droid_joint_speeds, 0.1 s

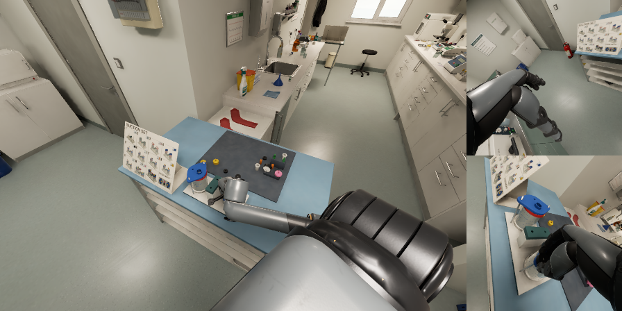R joints -12 39 -29 117 -6 -67 65, 456 -271 166, 0 0 -100, 93 -36 0, 17, tips 15 30 123, 25 64 124, 6 64 125, -13 42 57. L joints -24 71 65 127 90 -97 16, 371 482 600, 0 0 -100, -100 0 0, 96, tips 17 13 122, 29 -106 123, 6 -107 125, -18 -107 121. Torso joints 928. Base. Head -38 45. Camera 114 -50 825, 56 -44 -71, -62 -79 0

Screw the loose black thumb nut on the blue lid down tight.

[0.00, -0.03, 0.00, -0.01, -0.04, -0.03, 0.04, 0.98, 0.000, 0.000, 0.000, 0.000, 0.000, 0.000, 0.000, 0.000, 0.000, 0.000, 0.000, 0.000, 0.00, 0.00, 0.01, 0.02, 0.00, -0.01, 0.02, 0.00, 0.000, 0.000, 0.000, 0.000, 0.000, 0.000, 0.000, 0.000, 0.000, 0.000, 0.000, 0.000, 0.000, 0.000, 0.000, 0.00, 0.00, 0.00]
